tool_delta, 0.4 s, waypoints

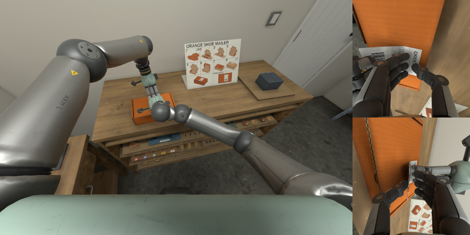R -114 476 467, -24 57 78, -28 -81 51, 12, tips 0 -15 144, 23 14 146, 0 14 146, -23 14 147. L -134 501 543, 19 97 -17, -25 22 94, 5, tips 0 10 142, 23 -13 147, 0 -13 146, -23 -13 146. Base. Head 0 53. Camera 595, 0 80 60, 100 0 0

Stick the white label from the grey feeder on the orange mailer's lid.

R501501500500500500499t500500500i500500500m500501500r500499499 L502499508501500500511t500512505i500501499m500500500r500500500 B500500500
